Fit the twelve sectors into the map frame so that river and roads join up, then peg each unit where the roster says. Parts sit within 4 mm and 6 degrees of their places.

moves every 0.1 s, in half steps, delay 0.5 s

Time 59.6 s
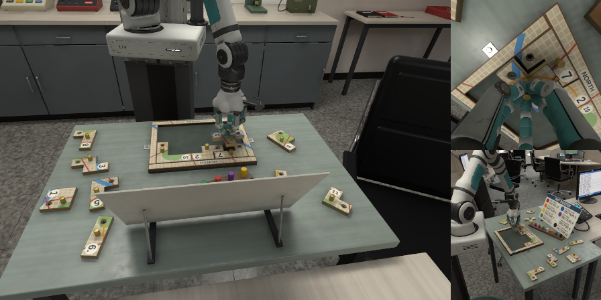C538 R505628436501600500401501486008t500490646i511496647m508510646r493510646l490497646e465481478

hold
hold
R498498501
hold
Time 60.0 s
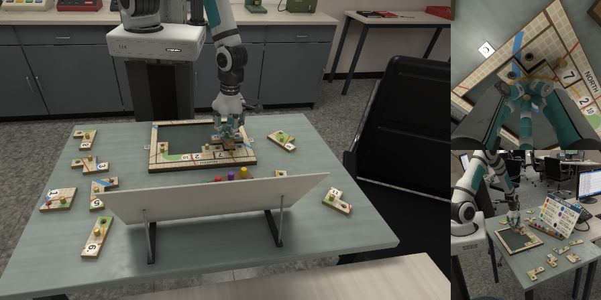C538 R504628436500600500401500486008t500490646i511497647m508510646r493510646l490497646e465481478

hold
R500502506499504498500
R498506507497506497500
R500504506
R498500504
R498506501
R498512501
R498514501
R498512501
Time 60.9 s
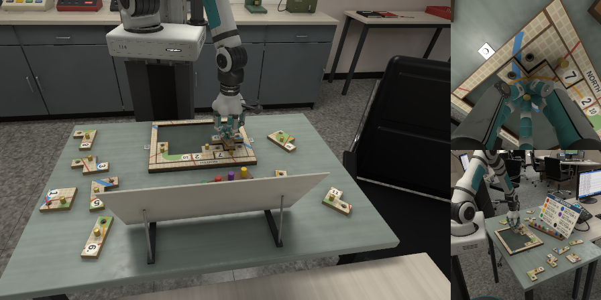C538 R505629437501600499401501488008t500490646i511497647m508510646r493510646l490497646e465481478

R500508500
R500502497
hold
R500498500
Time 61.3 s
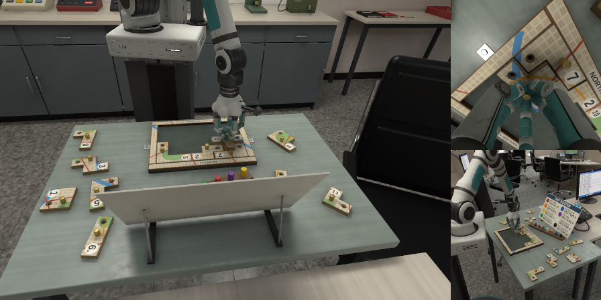C538 R505632437501600499401501488008t500490646i511497647m508510646r493510646l490497646e467483477

hold
hold
R500500500t500507496i489504494m493490494r507491494l511502494
R500502500t500501500i499500500m500499500r500499500l501500500
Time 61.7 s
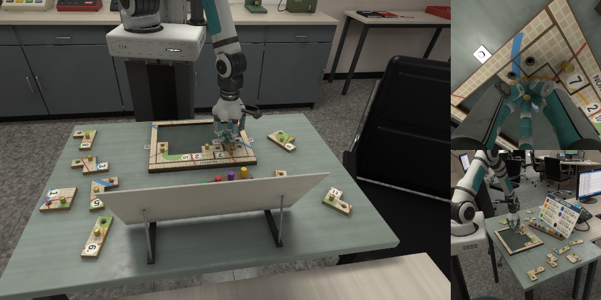C538 R505633437501600499401501488008t500490646i511497647m508510646r493510646l490497646e467484476

Rt500499500i501500500m501500500r500501500l499500500
Rm501500500
R498500501t500499499i501500499m500500499r500500499l500500499
R498498501m500501499r500500499l500499499
R498494501t500494499i505498499m503504499r498503499l496498499
R498488501t500491500i508497500m506508499r495507499l491496499
R497470503t500491500i508497500r493509499l489496499
R497454503t500494501i506498501m503504501r496506501l493497501
R507454502500498500500r499502501l497499501
